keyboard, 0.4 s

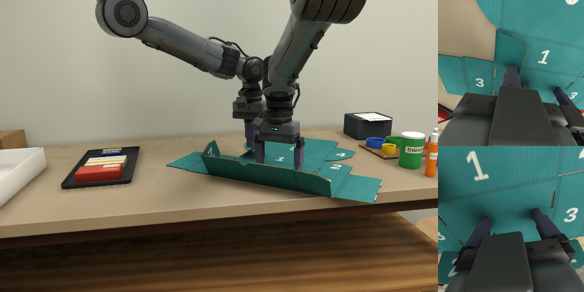R 144 302 833, 0 100 0, 85 0 -53, 94. L 84 265 946, 0 100 0, 85 0 -53, 0. Base. Camera 317, -1 28 96, 100 4 0

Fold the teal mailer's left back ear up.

L> a42 f2 s19 i9 l6 z40
